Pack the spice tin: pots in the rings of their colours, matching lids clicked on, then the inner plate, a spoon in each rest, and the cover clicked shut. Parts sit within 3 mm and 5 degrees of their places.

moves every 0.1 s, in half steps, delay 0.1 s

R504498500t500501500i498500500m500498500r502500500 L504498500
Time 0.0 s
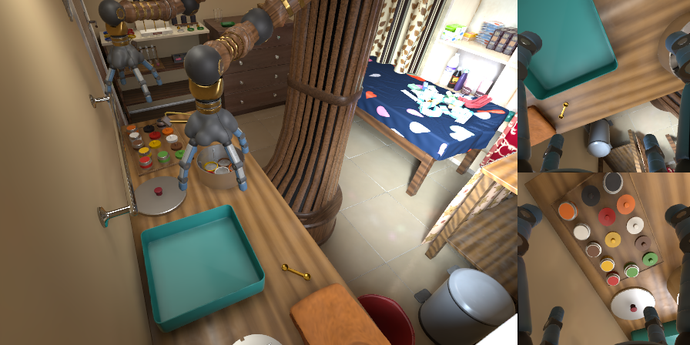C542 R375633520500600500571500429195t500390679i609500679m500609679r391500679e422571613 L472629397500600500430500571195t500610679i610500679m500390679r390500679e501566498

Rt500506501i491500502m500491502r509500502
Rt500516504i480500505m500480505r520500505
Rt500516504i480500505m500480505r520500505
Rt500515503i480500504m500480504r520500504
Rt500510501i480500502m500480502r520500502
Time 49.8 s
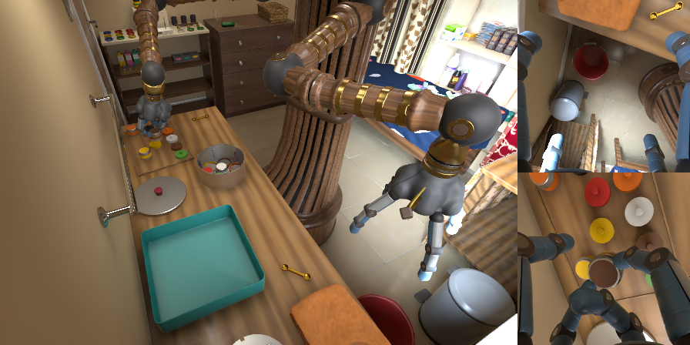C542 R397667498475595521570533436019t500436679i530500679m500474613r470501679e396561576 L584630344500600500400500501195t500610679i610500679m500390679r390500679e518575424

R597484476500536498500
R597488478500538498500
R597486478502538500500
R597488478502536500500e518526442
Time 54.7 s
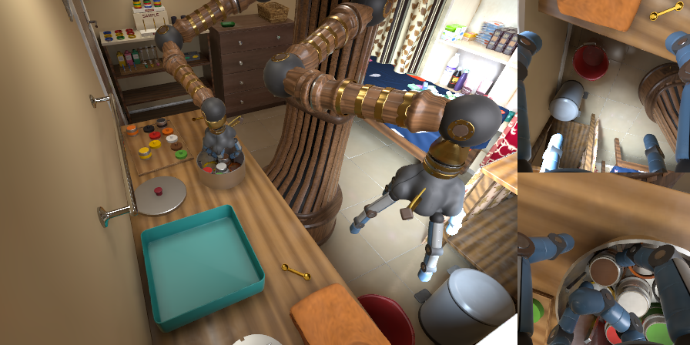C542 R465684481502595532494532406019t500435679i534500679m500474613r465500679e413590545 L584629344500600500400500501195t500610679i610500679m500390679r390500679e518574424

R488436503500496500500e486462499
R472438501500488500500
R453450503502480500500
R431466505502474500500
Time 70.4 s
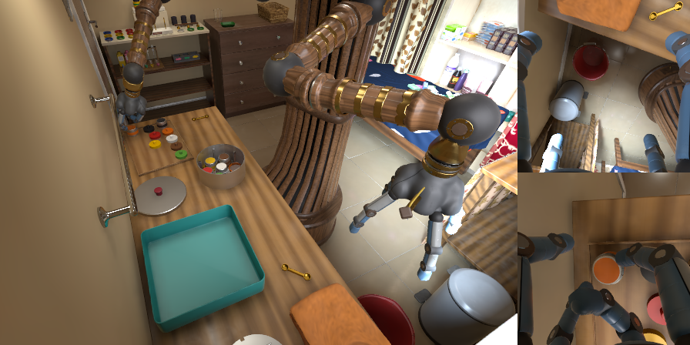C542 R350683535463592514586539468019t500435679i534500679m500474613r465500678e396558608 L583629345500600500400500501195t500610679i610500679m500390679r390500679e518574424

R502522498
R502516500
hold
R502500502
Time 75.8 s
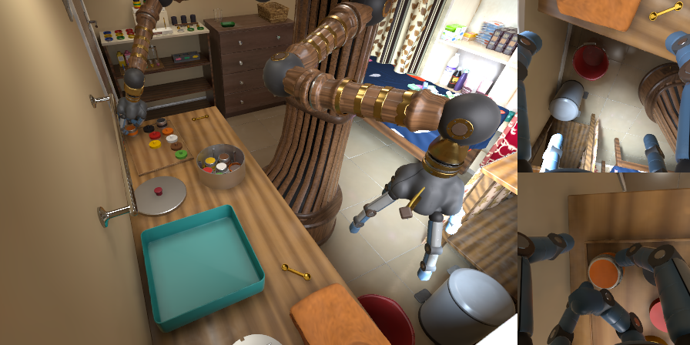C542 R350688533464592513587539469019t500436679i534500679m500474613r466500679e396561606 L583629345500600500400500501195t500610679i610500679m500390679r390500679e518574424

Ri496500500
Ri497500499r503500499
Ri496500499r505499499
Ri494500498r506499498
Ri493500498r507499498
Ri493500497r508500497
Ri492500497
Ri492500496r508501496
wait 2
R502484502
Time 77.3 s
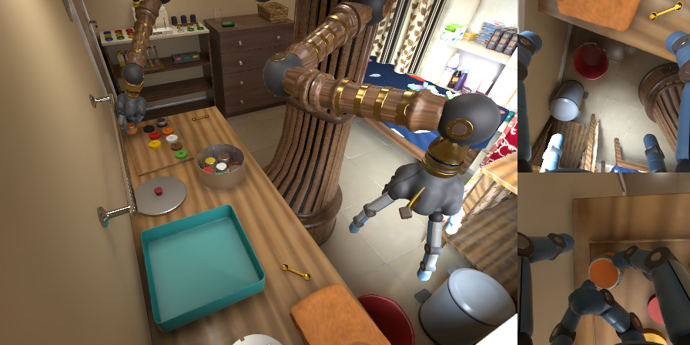C542 R349680534463592513586539468019t500436679i530500679m500474613r470501679e396555609 L583629345500600500400500501195t500610679i610500679m500390679r390500679e518574424

R504466500
R500480500
hold
hold
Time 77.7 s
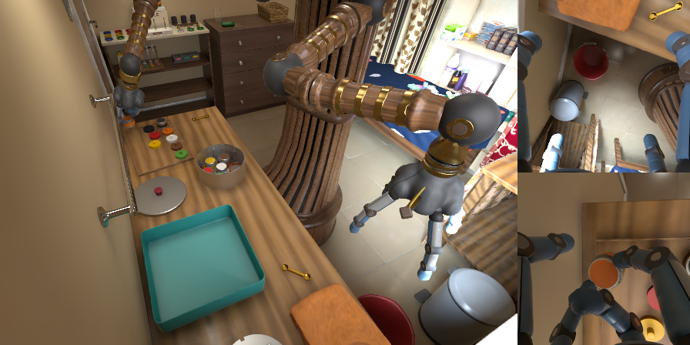C542 R350674533463592513587539468019t500436679i530500679m500474613r470501679e396552610 L584629345500600500400500501195t500610679i610500679m500390679r390500679e518574424

hold
R516492498500506500500e497496486
R533484491500512500500
R550482481500520500500
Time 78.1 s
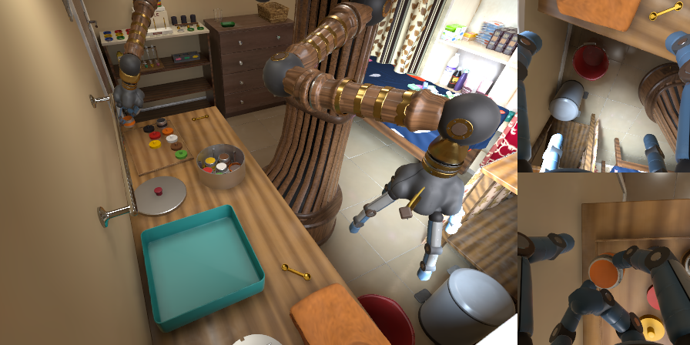C542 R352673533464592514586539466019t500436679i530500679m500474613r470501679e396550609 L583629345500600500400500501195t500610679i610500679m500390679r390500679e518574424

R565486475500528500500
R574490470502534500500
R574490466502536500500e494514441
R572492463502538500500
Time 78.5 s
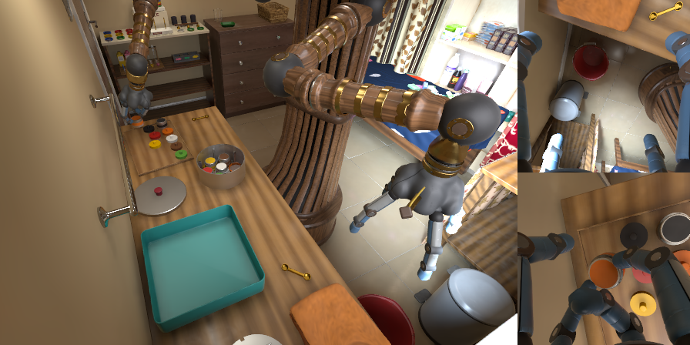C542 R366670528468592522576539448019t500436679i530500679m500474613r470501679e395552601 L584629345500600500400500501195t500610679i610500679m500390679r390500679e518574424

R572490463500538500500
R572492465500538498500
R572492467500538498500e501522448
R572492465500538498500e502520444
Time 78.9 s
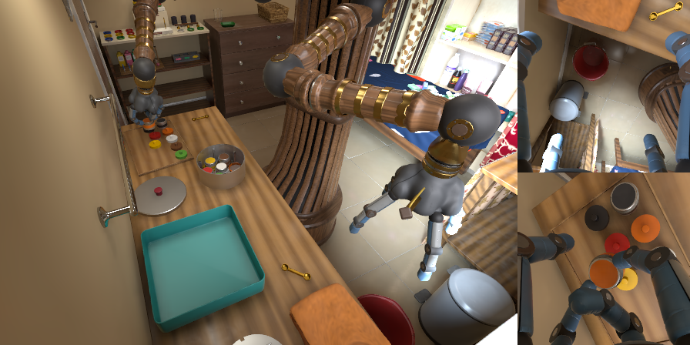C542 R379669521474592529560539430019t500436679i530500679m500474613r470501679e395556593 L583629344500600500400500501195t500610679i610500679m500390679r390500679e518574424

R570492465502536500500
R570494465502536498500
R568490465500538498500
R568492467500538500500e507522454
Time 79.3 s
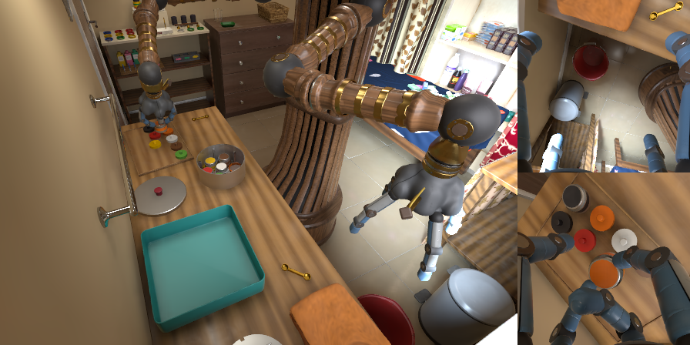C542 R397667512485592536535539415019t500436679i530500679m500474613r470501679e396562581 L584629344500600500400500501195t500610679i610500679m500390679r390500679e518574424

R570492469500536500500
R570492467500536500500
R570492467500538498500
R570492467500538498500e510524463
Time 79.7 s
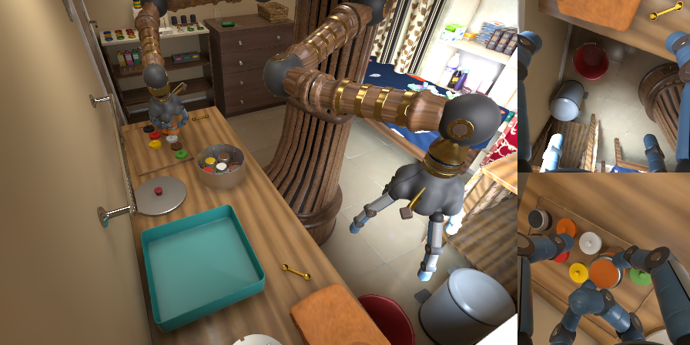C542 R413666504496592539509539408019t500436679i530500679m500474613r470501679e397567573 L584629344500600500400500501195t500610679i610500679m500390679r390500679e518574424

R568492469500536500500e510520465
R568492469500536500500e509520469
R568492469500538498500e511526471
R568492467498538498500e511522471
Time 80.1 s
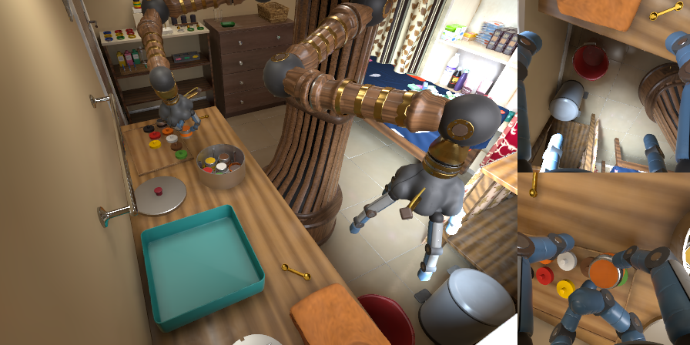C542 R428664497507592539482539410019t500436679i530500679m500474613r470501679e399571567 L584629344500600500400500501195t500610679i610500679m500390679r390500679e518574424

R570492469498536498500
R570492469500536500500
R570492469500538500500
R568494469498538498500
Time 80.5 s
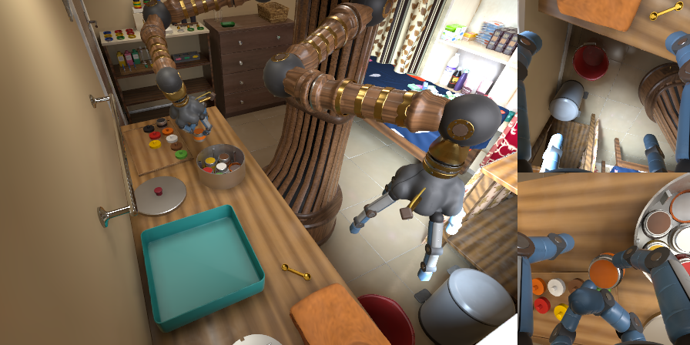C542 R442663490516592536461539417019t500436679i530500679m500474613r470501679e401574563 L584629344500600500400500501195t500610679i610500679m500390679r390500679e518574424

R568494469498536498500e510516479
R569494471498536500500
R570492469498538500500
R570494469498538498500
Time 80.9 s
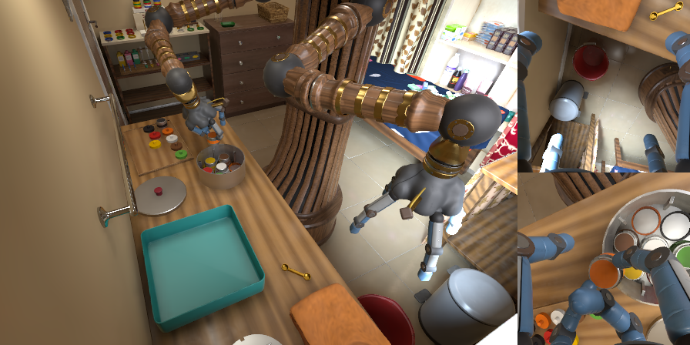C542 R459662482526592528436539434019t500436679i530500679m500474613r470501679e404579557 L584629344500600500400500501195t500610679i610500679m500390679r390500679e518574424

R567498471500536498500
R561504474500534498500e512518481
R553508477498528500500
R536516486498520500500
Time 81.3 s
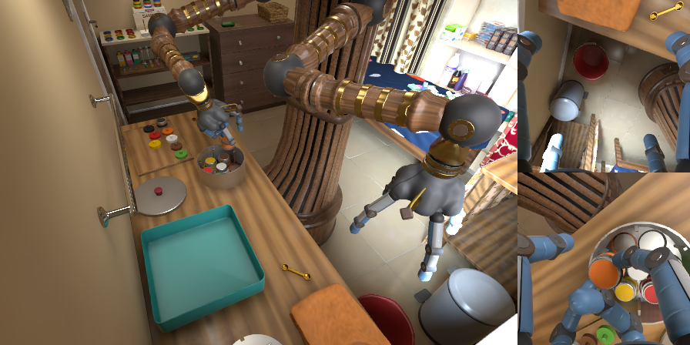C542 R472662475533592522422539451019t500436679i530500679m500474613r470501679e406583554 L584629344500600500400500501195t500610679i610500679m500390679r390500679e518574424

R521520492498512500500
R508512499
hold
hold
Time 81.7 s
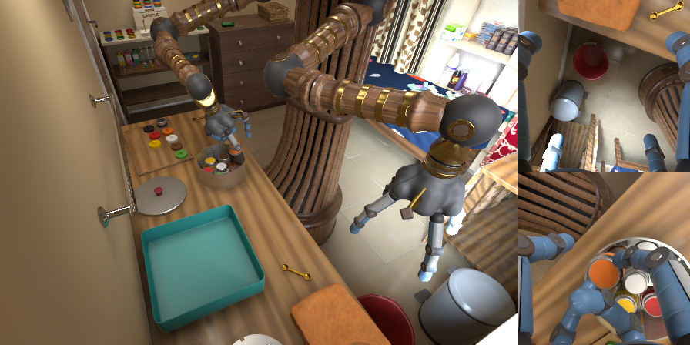C542 R478665472535592518417539459019t500436679i530500679m500474613r470501679e408586553 L584629344500600500400500501195t500610679i610500679m500390679r390500679e518574424

hold
hold
hold
R499500506
hold
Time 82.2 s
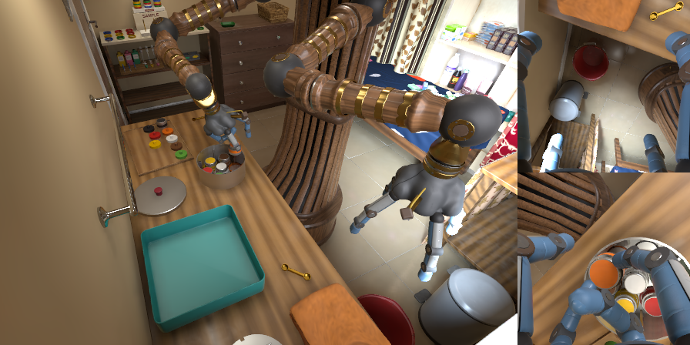C542 R478665473535592518417539459019t500436679i530500679m500474613r470501679e407586553 L584629344500600500400500501195t500610679i610500679m500390679r390500679e518574424

hold
hold
R498514502
R498530504
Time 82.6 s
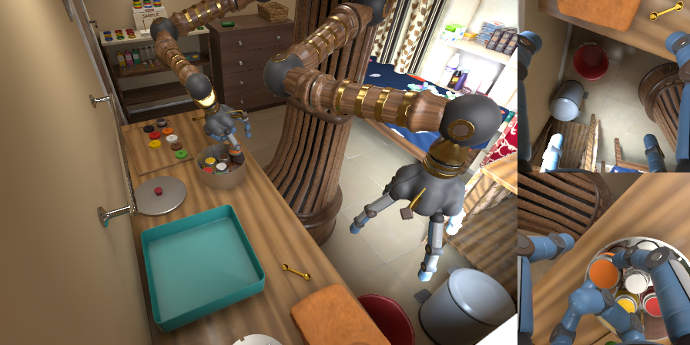C542 R478666473535592517417539459019t500436679i530500679m500474613r470501679e407586553 L584629344500600500400500501195t500610679i610500679m500390679r390500679e518574424

R500546504
R500558502
R500562502e512526497
R500558504
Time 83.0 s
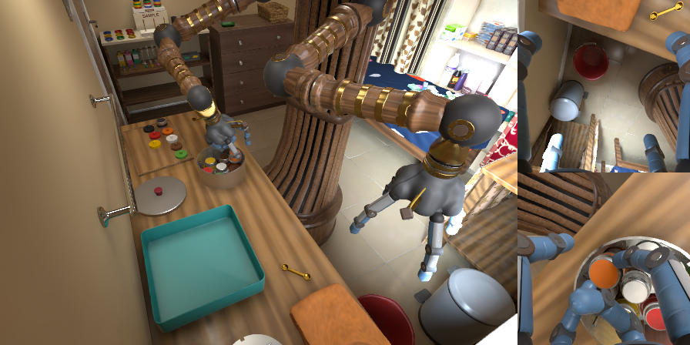C542 R477679473535592518418539459019t500436679i530500679m500474613r470501679e410593553 L584629344500600500400500501195t500610679i610500679m500390679r390500679e518574424

R500544502
R502532502
R500522502
R500516504
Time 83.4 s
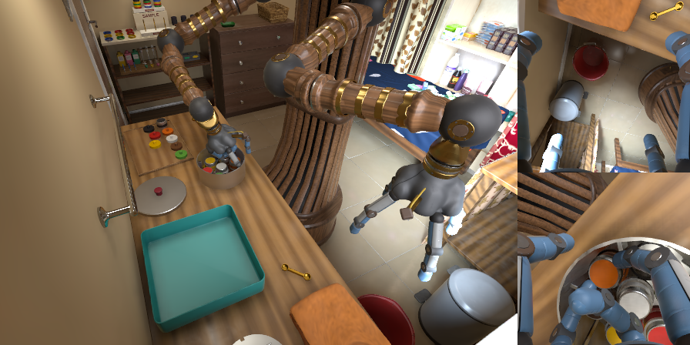C542 R477687473535592518418539459019t500436679i530500679m500474613r470501679e412596553 L584629344500600500400500501195t500610679i610500679m500390679r390500679e518574424

R500508504
hold
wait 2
Ri509500500r491500500
Ri508500499r492500499
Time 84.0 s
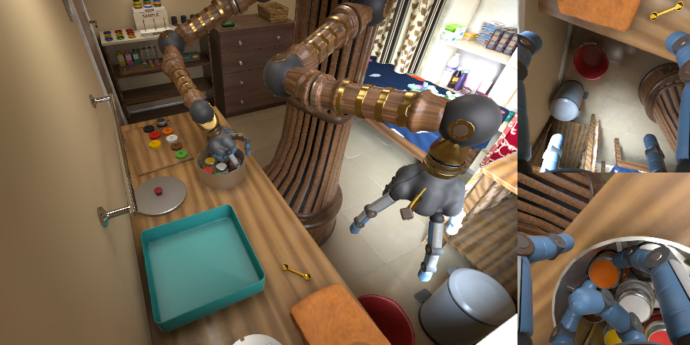C542 R477688473535592518417539459019t500436679i530500679m500474613r470501678e412598554 L584629344500600500400500501195t500610679i610500679m500390679r390500679e518574424

Ri508500499r492500499
Ri503500500r492501500
Ri499500501r494501502
R500500502r497502503
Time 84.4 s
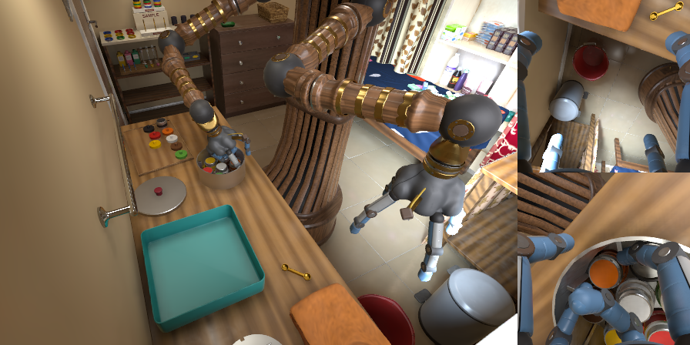C542 R477688473535592518417539459019t500436679i538500678m500474613r462500677e412598554 L584629344500600500400500501195t500610679i610500679m500390679r390500679e518574424

Ri497500501r504502502
Ri498500500r508502501
Rr509503501
Rr509503499
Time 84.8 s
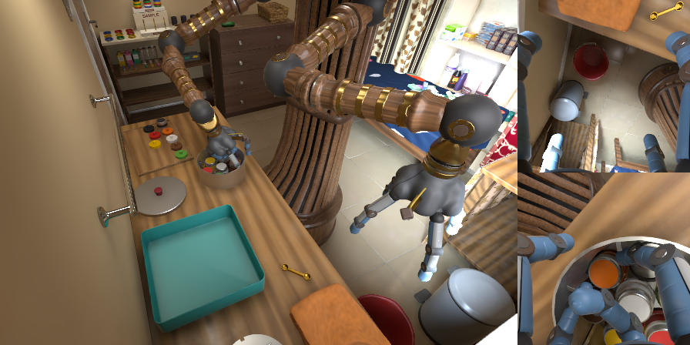C542 R477688473535592518417539459019t500435679i535500679m500474613r466501679e412598553 L584629344500600500400500501195t500610679i610500679m500390679r390500679e518574424

hold
Rr500501497
Rr492500499
R502496502r492499499
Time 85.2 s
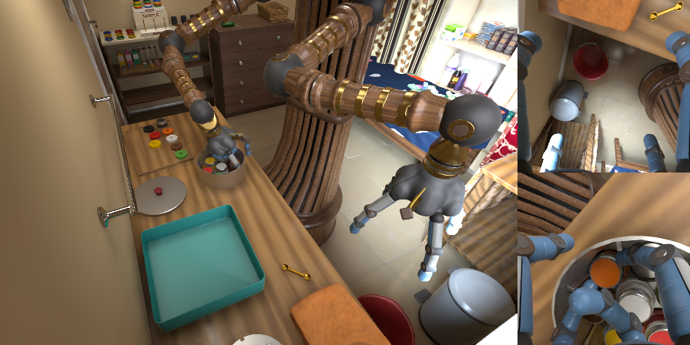C542 R477689473535592518417539459019t500436679i535500679m500474613r471502678e412598554 L584629344500600500400500501195t500610679i610500679m500390679r390500679e518574424

R502480502r491498499
R500462502r493498500
R495448506r499499501e486472503
R489438509500502500500r502500502e481466508
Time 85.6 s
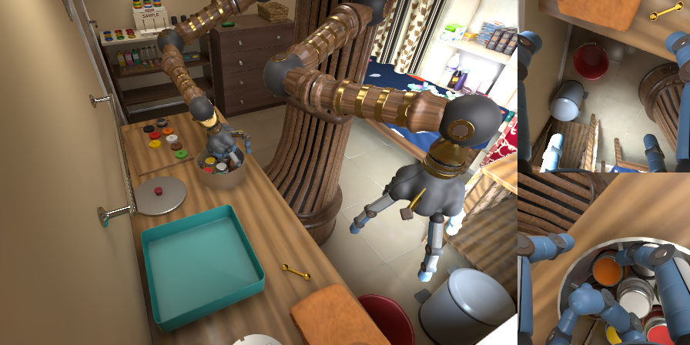C542 R477683473535592517417539459019t500436679i535500679m500474613r461500677e410594554 L584629344500600500400500501195t500610679i610500679m500390679r390500679e518574424

R474442519500508500500r504500501e477470528
R456452532500512500500e475476550
R439466548500514500500e472482573
R425478562500518500500e472486592
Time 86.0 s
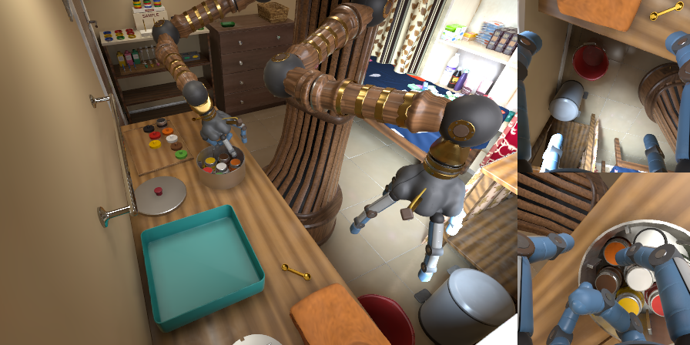C542 R470671478535593514415538464019t500435679i535500679m500474613r465500679e404588565 L584629344500600500400500501195t500610679i610500679m500390679r390500679e518574424

R420488568500522500500e477490600
R420492568500522500500e486494599
R420496570500520500500e490490597
R420498570502520502500
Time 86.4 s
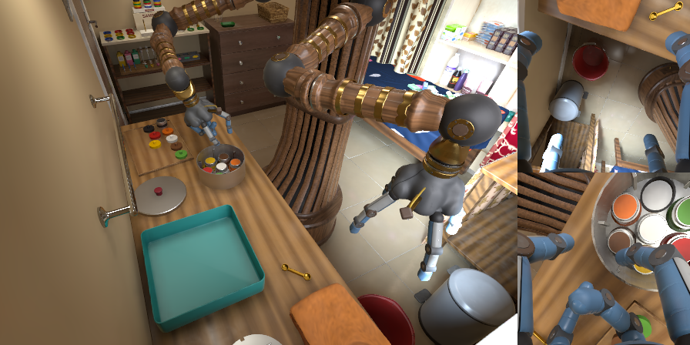C542 R452669492537593508410537478019t500435679i535500679m500474613r465500679e400586589 L584629344500600500400500501195t500610679i610500679m500390679r390500679e518574424

R420498568502520502500
R420500568500522502500
R420500568500522502500e507488583
R420500568502520502500e508482575
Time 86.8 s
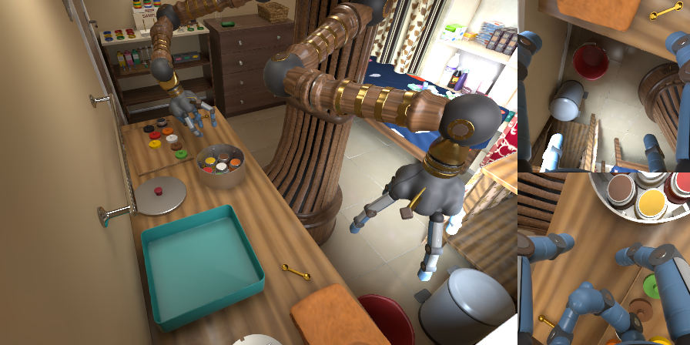C542 R435669507536593501407536493019t500435679i535500679m500474613r465500679e402584611 L584629344500600500400500501195t500610679i610500679m500390679r390500679e518574424

R420500568502520502500e513486572
R420502568502522502500e517492570
R422500568500522502500e518492562
R422500568500520502500e518490558
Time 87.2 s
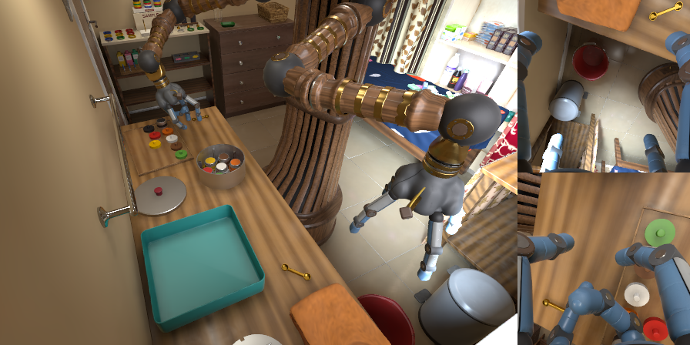C542 R417670522535593496407536509019t500435679i535500679m500474613r465500679e406581628 L584629345500600500400500501195t500610679i610500679m500390679r390500679e518574424

R422502568502520502500e519492552
R422502568502522502500e519494546
R422504568502522502500e518494542
R423506566502522502500e516496536
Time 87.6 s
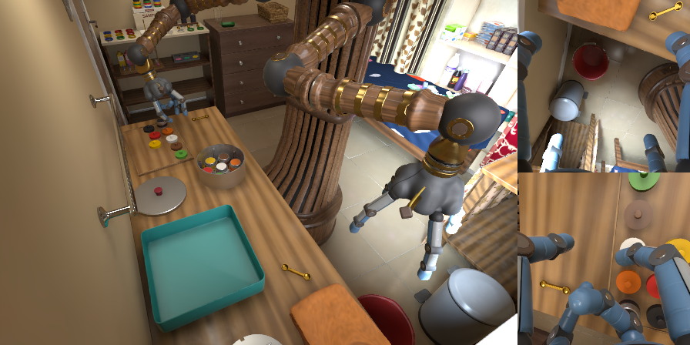C542 R399670537533594490409535524019t500435679i535500679m500474613r465500679e411579640 L583629345500600500400500501195t500610679i610500679m500390679r390500679e518574424

R425512562500520502500e515502528 L502500500
R431520559500518504500e514506522
R449532545502514504500
R469538531502510502500
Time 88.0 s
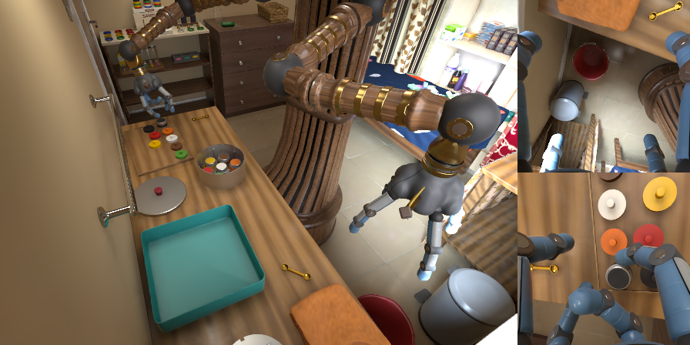C542 R383674550531594486414534537019t500435679i535500679m500474613r465500679e414581646 L583629345500600500400500501195t500610679i610500679m500390679r390500679e518574424

R486540515
R498534504
R502518500
R502504500
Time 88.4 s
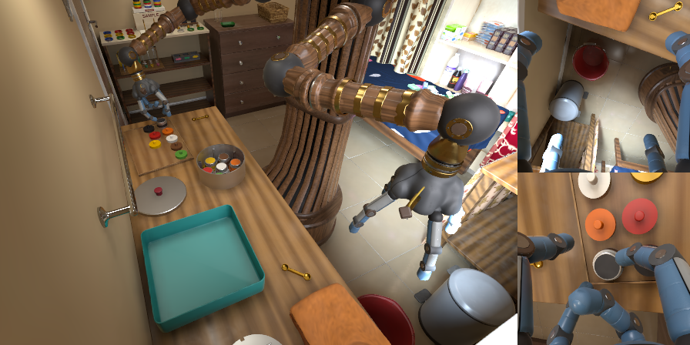C542 R379682553530594485415534540019t500435679i535500679m500474613r465500679e415585645 L583629345500600500400500501195t500610679i610500679m500390679r390500679e518574424

hold
hold
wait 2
R504498496
hold
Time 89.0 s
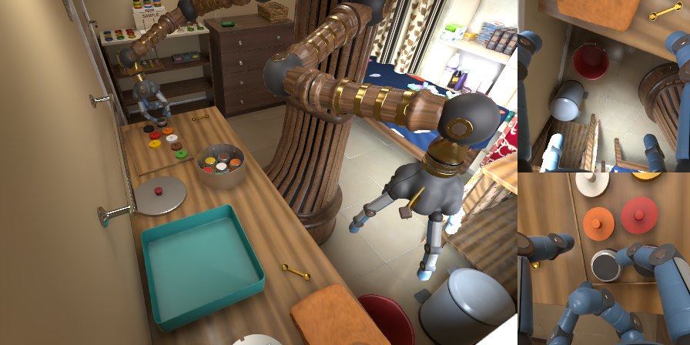C542 R379683553530594485414533540019t500435679i535500679m500474613r465500679e415585645 L583629345500600500400500501195t500610679i610500679m500390679r390500679e518574424

R504496498
hold
hold
R504510500
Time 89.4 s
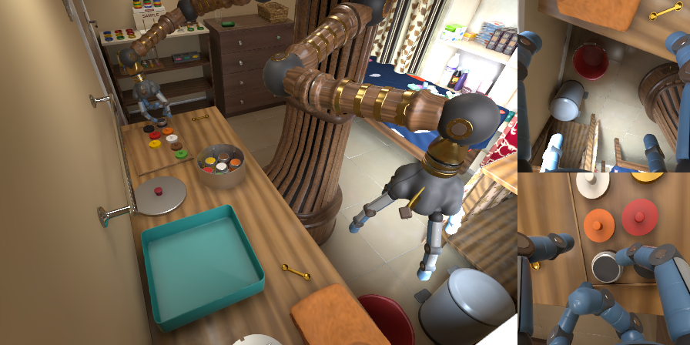C542 R380683552530594485414533540019t500435679i535500679m500474613r465500679e415585645 L583629345500600500400500501195t500610679i610500679m500390679r390500679e518574424

R504522498502502500500
R504522498e496508485
R502516500e495504487
hold
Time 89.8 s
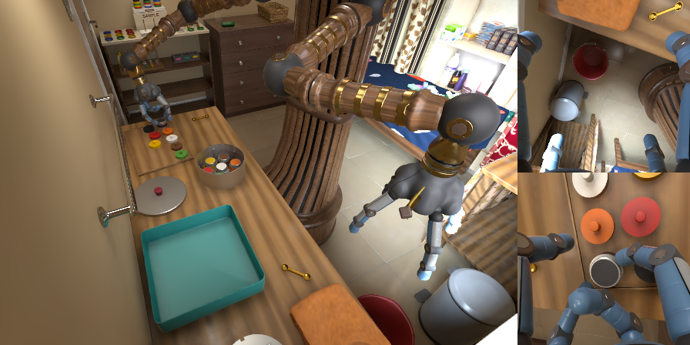C542 R380687552530594486415533541019t500435679i535500679m500474613r465500679e415587644 L583629345500600500400500501195t500610679i610500679m500390679r390500679e518574424

hold
hold
hold
Ri495500500r505500500
hold
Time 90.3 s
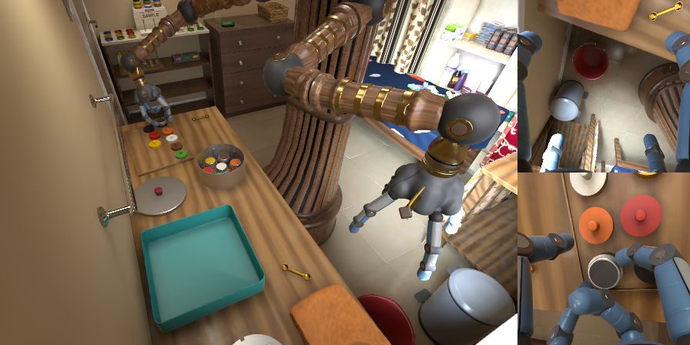C542 R380688552530594486415533541019t500435679i534500679m500474613r466500679e415587644 L583629345500600500400500501195t500610679i610500679m500390679r390500679e518574424

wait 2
Ri497501500r503500500
Ri496501500r504500500
Ri494501499r506500500
Ri494501498r506500499
Ri493501497r507500498
Ri493501496r507500497
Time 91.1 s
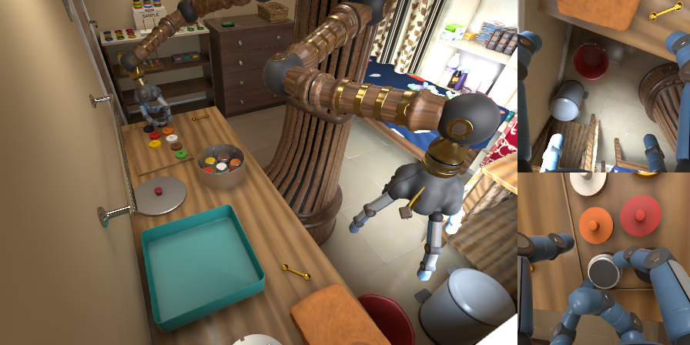C542 R380687552530594486415533541019t500436679i530500680m500474613r470500680e415586644 L583629345500600500400500501195t500610679i610500679m500390679r390500679e518574424

hold
hold
R504486500
R502470500
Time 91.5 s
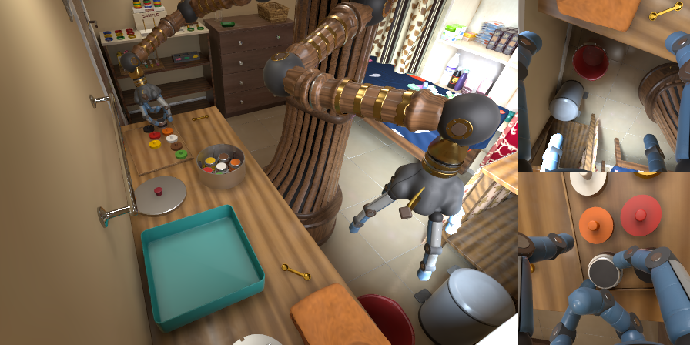C542 R380686552530594486415533541019t500436679i530501679m500474613r470500680e415586644 L583629345500600500400500501195t500610679i610500679m500390679r390500679e518574424

R502452500
R504442498
R502448498e492472503
R502464500
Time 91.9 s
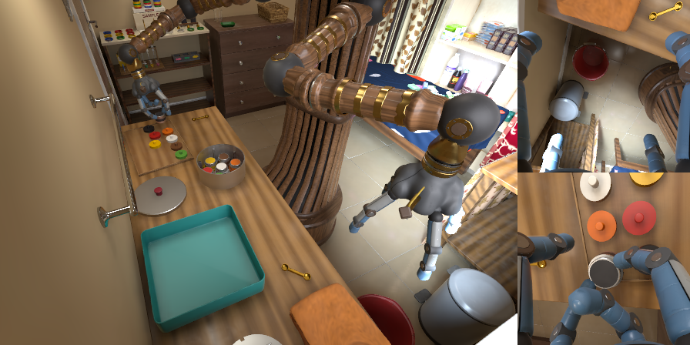C542 R380677552529595486415533541019t500436679i530501679m500474613r470500680e415583646 L583629345500600500400500501195t500610679i610500679m500390679r390500679e518574424

R502480500
hold
hold
hold
R513488489
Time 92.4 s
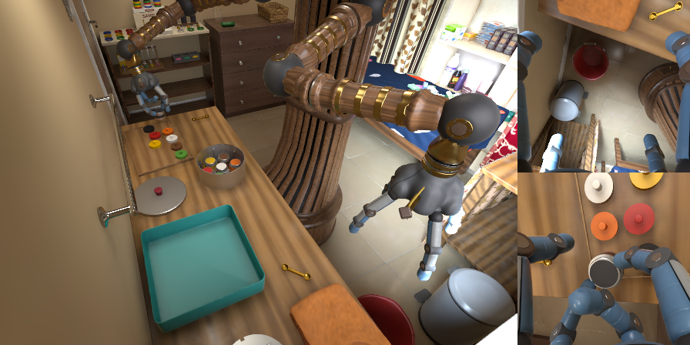C542 R380674552530594486415533541019t500436679i530501679m500474613r470500680e414579647 L583629345500600500400500501195t500610679i610500679m500390679r390500679e518574424

R525478476
R545476458500502502500
R564480442e488496481
R576484432500502500500e483500470
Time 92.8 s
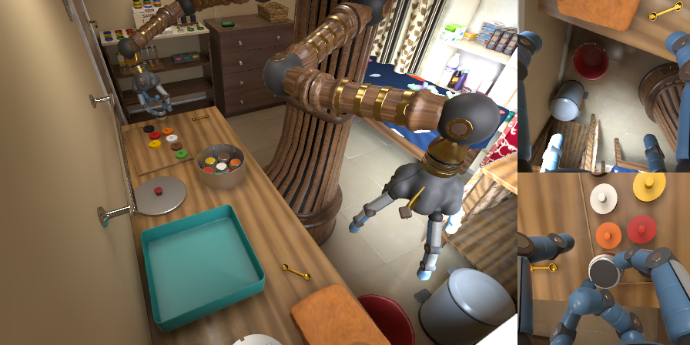C542 R387670545529595486415532542019t500436679i530501679m500474613r470500680e413578645 L583629345501600500400500501195t500610679i610500679m500390679r390500679e518574424

R578484428500504498500e482504464
R580486424e482512458
R580488424498502500500e481514452
R580488424498504500500e479512448
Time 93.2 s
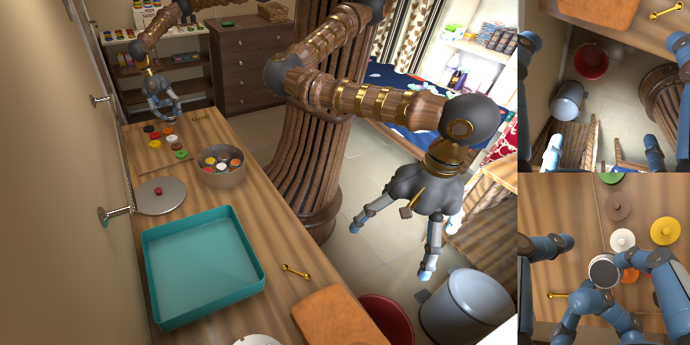C542 R404667529529595485416532543019t500436679i530501679m500474613r470500680e409580637 L583629344500600500400500501195t500610679i610500679m500390679r390500679e518574424

R582488424
R580488424500502500500
R580490426500504500500e481516432
R582490426498504500500e482512428
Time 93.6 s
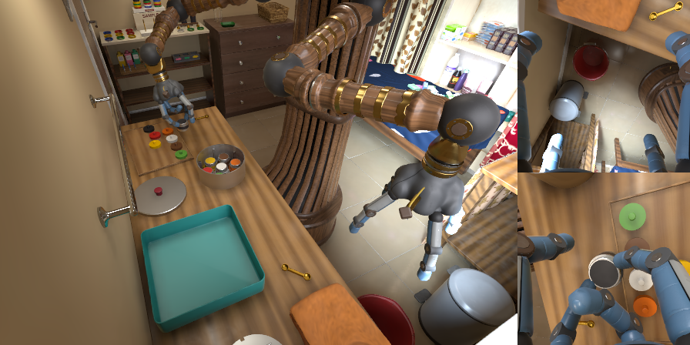C542 R419666514528595485417532545019t500436679i530501679m500474613r470500680e406582628 L583629345500600500400500501195t500610679i610500679m500390679r390500679e518574424

R582490426e484514424
R580488426498502500500e487518416
R580488426498504500500e491520413
R582490426e494518409
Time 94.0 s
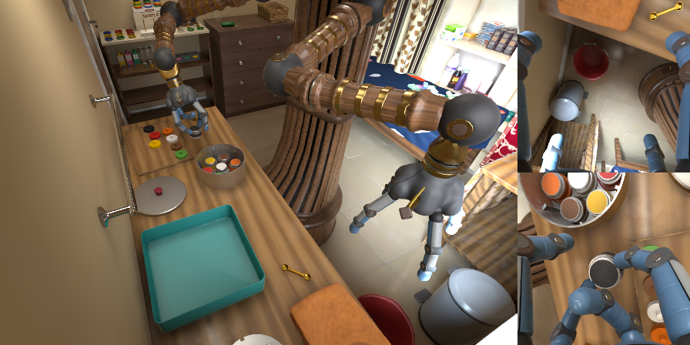C542 R439663495528595484418532548019t500436679i530501679m500474613r470500680e402585606 L583629344500600500400500501195t500610679i610500679m500390679r390500679e518574424

R580490426498504500500e498516405
R578490426e502514402
R578490426498504500500e507514400
R580492426e511512401
